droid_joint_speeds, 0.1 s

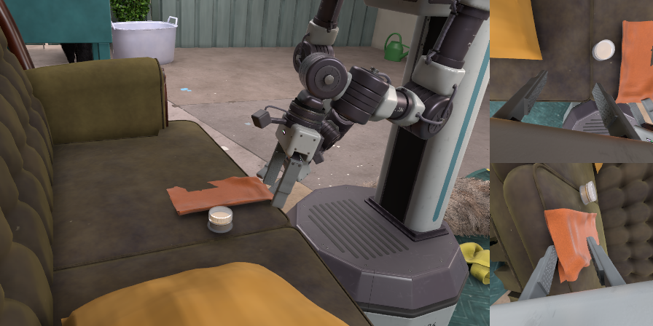R joints 5 19 -92 77 61 -14 -50, 364 -20 426, 87 30 -40, 42 0 91, 53. L joints 2 -9 13 114 -34 -98 3, 452 189 543, 30 -1 -96, -28 -96 -8, 83. Torso joints 515. Camera 781 780 926, -37 -82 -44, -92 38 7

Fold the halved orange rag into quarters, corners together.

[-0.02, -0.04, 0.00, -0.09, 0.01, 0.06, 0.03, 0.62, -0.01, 0.00, 0.00, 0.01, 0.00, 0.00, 0.00, 0.20, 0.000]
